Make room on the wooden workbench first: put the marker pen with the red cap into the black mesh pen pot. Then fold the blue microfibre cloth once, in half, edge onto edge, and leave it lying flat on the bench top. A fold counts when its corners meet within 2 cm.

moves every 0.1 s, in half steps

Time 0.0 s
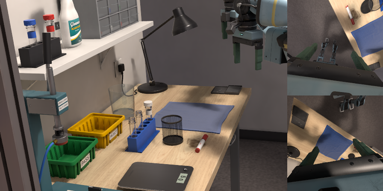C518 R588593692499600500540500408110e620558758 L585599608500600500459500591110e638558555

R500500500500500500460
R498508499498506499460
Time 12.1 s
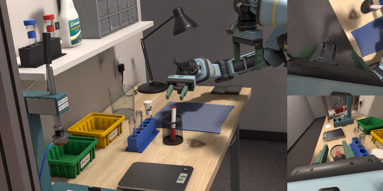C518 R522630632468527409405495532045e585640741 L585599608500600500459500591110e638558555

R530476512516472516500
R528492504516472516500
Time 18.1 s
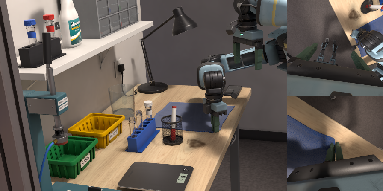C518 R561674640500600499538499408005e570627718 L585599608500600500459500591110e638557555

R500466525503520495500
R501446532504528493500
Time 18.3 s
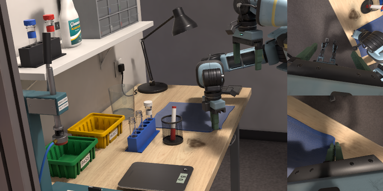C518 R560671643502600500531500405004e570626720 L585599608500600500459500591110e638558555

R501438539505532491500
R498440549505536491500e504458539
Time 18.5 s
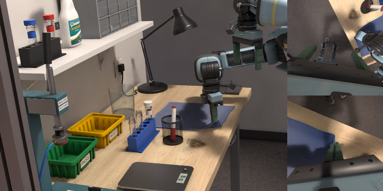C518 R561664647505600501520500402004e570623723 L585599608500600500459500591110e638557555

R494446556503536490500e509454546
R492450564503536490500e516466550
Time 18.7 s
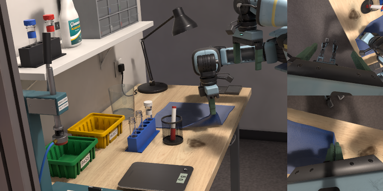C518 R560658654508600502506501400004e571618728 L585599608500600500459500591110e638558555

R491454566505536491500
R490462568505536491500
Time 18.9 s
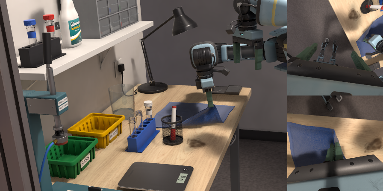C518 R559653661512599502492503400004e573615733 L585599608500600500459500591110e638558555

R487464568505536491500e526466553
R489472569505536491500e528468552
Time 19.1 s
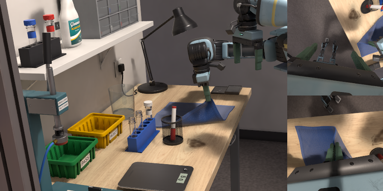C518 R557649669515599502478505403004e576612739 L585599608500600500459500591110e638558555

R489482569505536491500e530484549
R488496571505534491500
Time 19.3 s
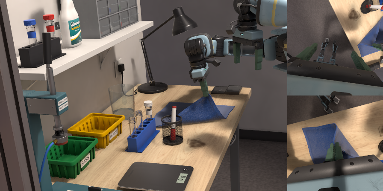C518 R556647676519598501465507407004e580610745 L585599608500600500459500591110e638558555

R487506573504536493500
R489518574504536493500
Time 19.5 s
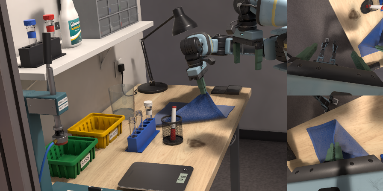C518 R555647684521598499453510413004e583610750 L585599608500600500459500591110e638557555

R492522573505536491500
R505526566505536491500
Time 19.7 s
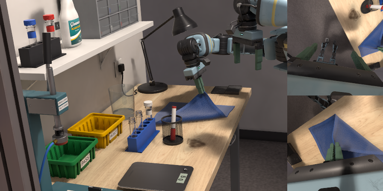C518 R554650693524597497441513420004e588610755 L585599608500600500459500591110e638558555

R521530557505536491500
R549534543505534491500
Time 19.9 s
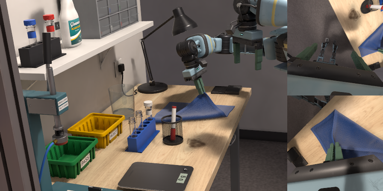C518 R556653699527596495431516429004e593610760 L585599608500600500459500591110e638557555

R575536530504534493500
R591536521504534493500
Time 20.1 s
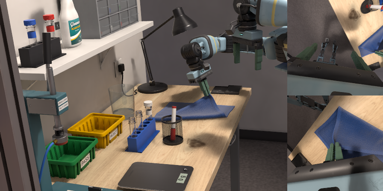C518 R564657703529595493423519439004e599610765 L585599608500600500459500591110e638558555

R597536515504532493500
R587534511504528493500
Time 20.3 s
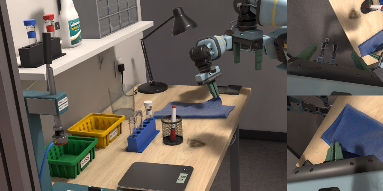C518 R575661704530595490416521449004e607608770 L585599608500600500459500591110e638557555

R572528510502524492500
R540516506500514496500
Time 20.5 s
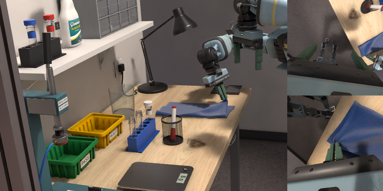C518 R583665706532594488413524458004e613606773 L585599608500600500459500591110e638558555

hold
R500500500
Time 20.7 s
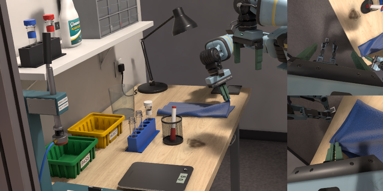C518 R585665706532594487412524459004e615606774 L585599608500600500459500591110e638557555

hold
hold
R507510499
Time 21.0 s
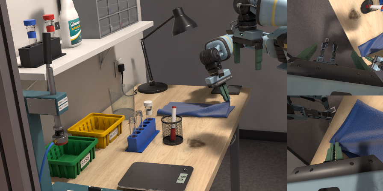C518 R585665706532594487412525459004e615606774 L585599608500600500459500591110e638557555

R516520500
R520522502
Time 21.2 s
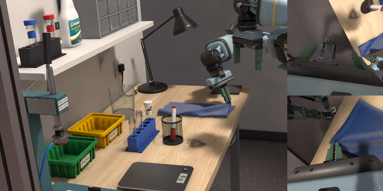C518 R586668706532594487412525459004e616606774 L585599608500600500459500591110e638557555

R518518501
R517512502
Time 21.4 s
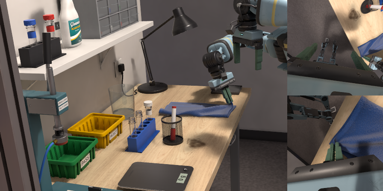C518 R588670706532594487412525459004e617605775 L585599608500600500459500591110e638557555

R515504506500502500530
R515498506
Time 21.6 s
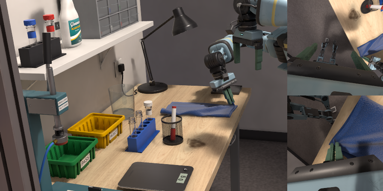C518 R590670707532594487412525460009e618605775 L585599608500600500459500591110e638557555

R515490506
R507470504
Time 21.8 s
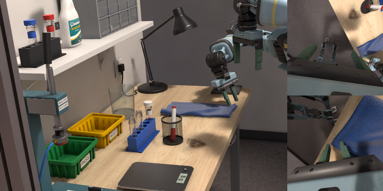C518 R592669707532594487412524460034e620604776 L585599608500600500459500591110e638557555

R497450501500502500511
R477446504504512502500
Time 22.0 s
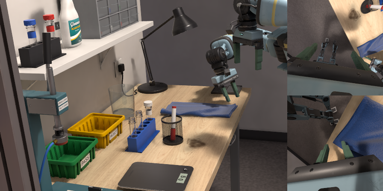C518 R592664707532594487411524461045e621603776 L585599608500600500459500591110e638557555

R458452509507524504500
R446470511508532502500
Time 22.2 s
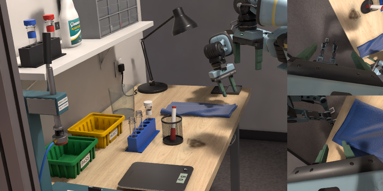C518 R587658708529595487408524469045e620603776 L585599608500600500459500591110e638557555

R442488514508534502500
R442498514509534505500
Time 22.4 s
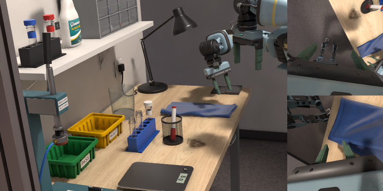C518 R581657710527595486405524482045e618604775 L585599608500600500459500591110e638557555

R442502514509534505500
R443502512509532505500
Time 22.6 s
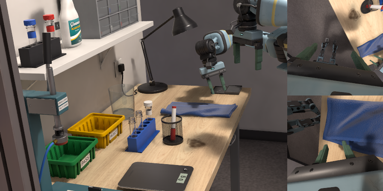C518 R574657711523596486403522496045e616604775 L585599608500600500459500591110e638557555

R442502514509532505500
R442502514509534505500
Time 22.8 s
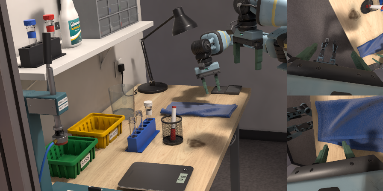C518 R568657713519597486403521509045e614605774 L585599608500600500459500591110e638557555

R442500514509534505500
R442500514509532505500
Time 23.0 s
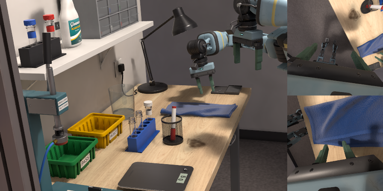C518 R561657714516598487404518522045e611606772 L585599608500600500459500591110e638557555

R444502515509532505500
R444502515509534505500
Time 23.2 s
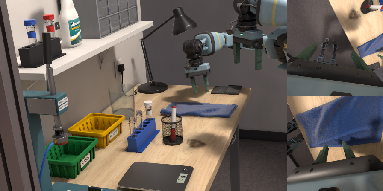C518 R555657716513599488408516535045e609607771 L585599608500600500459500591110e638557555

R444500515509534505500
R442500514509534505500
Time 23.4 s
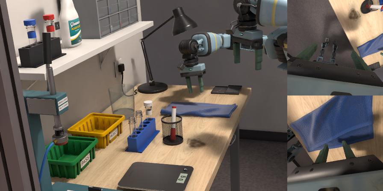C518 R548657717510599490413513547045e606608769 L585599608500600500459500591110e638557555

R444500515509532505500
R444500515509532505500
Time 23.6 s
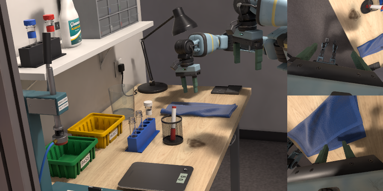C518 R542657719507599492419510558045e602610767 L585599608500600500459500591110e638557555

R444502515509534505500e469500481
R444502515509534505500e470498479
